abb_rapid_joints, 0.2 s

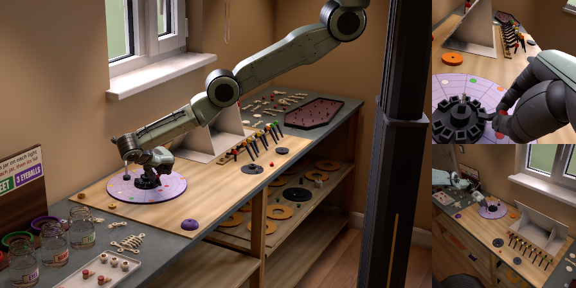R joints -11 55 9 -42 -98 158, 669 -69 78, 12 -39 -91, -69 -70 21, 0, tips 20 46 148, 22 68 150, 8 54 76, -13 51 67. Torso joints 687. Base. Camera 281 1857 979, 9 -92 -37, -100 -10 1
MoveAbsJ [-10.6,54.8,8.9,-41.8,-97.7,157.7], vmax, fine, tool0;
g_MoveTo 0.0;
Set_thumb [19.6,46.0,148.1];
Set_index [21.9,68.1,149.8];
Set_middle [8.2,54.2,76.1];
Set_ring [-13.4,50.6,67.5];
Set_torso [687.4];
Set_base [0.0,0.0,0.0];

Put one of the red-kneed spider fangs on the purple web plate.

MoveAbsJ [-10.6,51.3,16.3,-42.2,-99.6,156.1], vmax, fine, tool0;
g_MoveTo 0.1;
Set_thumb [20.6,54.6,145.3];
Set_index [23.2,59.5,147.0];
Set_middle [8.2,54.4,76.2];
Set_ring [-13.3,50.7,67.4];
